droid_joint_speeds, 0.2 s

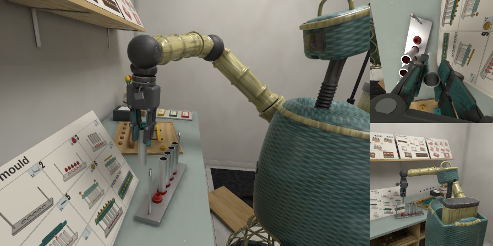R joints 128 3 82 93 127 83 -9, 561 264 227, 1 1 -100, 100 7 1, 22. Torso joints 407. Base. Camera 282 745 474, 28 -89 -35, -94 -33 8

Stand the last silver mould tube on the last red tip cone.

[0.03, -0.10, 0.03, 0.33, -0.01, -0.23, 0.35, 0.89, 0.000, 0.000, 0.000, 0.00]
